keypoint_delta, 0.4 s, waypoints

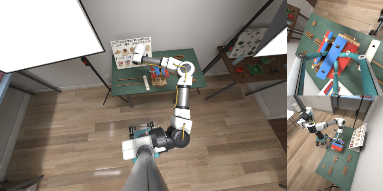R 121 815 594, 53 85 5, -85 53 -7, 33, tips 0 -33 199, 16 10 198, -13 11 198. Base. Camera 994, 0 93 36, 100 0 0

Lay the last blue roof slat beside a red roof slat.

R501502500487508499514491501t500514498i502493500m499490499 B500500500
